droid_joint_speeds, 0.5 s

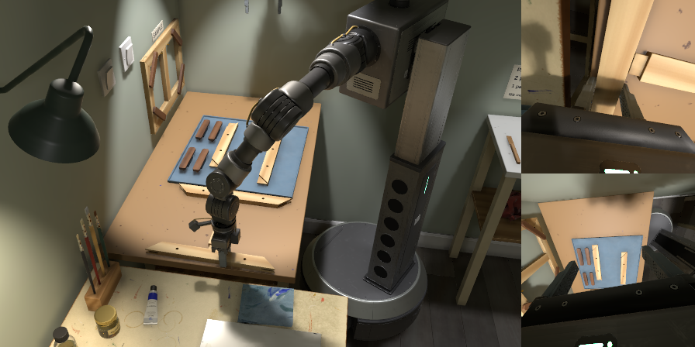R joints 132 -17 -132 59 -61 62 -140, 570 31 452, 0 0 -100, -79 -61 0, 110. L joints 71 97 -133 77 -29 13 -75, 126 758 14, 0 0 -100, 47 -89 0, 39. Torso joints 815. Base. Camera -615 1512 1163, 49 -61 -62, -78 -63 1

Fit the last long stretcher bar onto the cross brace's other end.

[0.00, 0.00, 0.00, 0.00, 0.00, -0.01, 0.00, 0.00, -0.05, 0.01, 0.10, 0.14, -0.04, -0.11, 0.05, 0.73, 0.001, 0.000, 0.000, 0.000]
